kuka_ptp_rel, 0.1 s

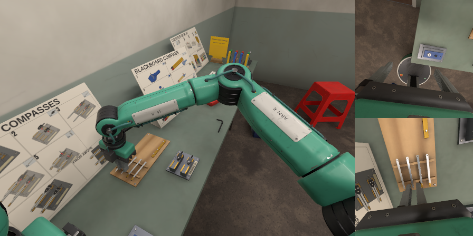R joints 110 33 -117 81 -71 77 132, 683 -220 44, 0 0 -100, -100 -1 0, 13. L joints 119 32 -92 105 118 -97 75, 493 93 237, 0 0 -100, 0 -100 0, 110. Torso joints 465. Base. Camera 325 53 579, 36 -70 -61, -89 -46 0

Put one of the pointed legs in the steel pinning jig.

R: PTP_REL {A1 -0.08, A2 -0.07, A3 -0.01, A4 -0.09, A5 -0.02, A6 -0.04, A7 -0.02}
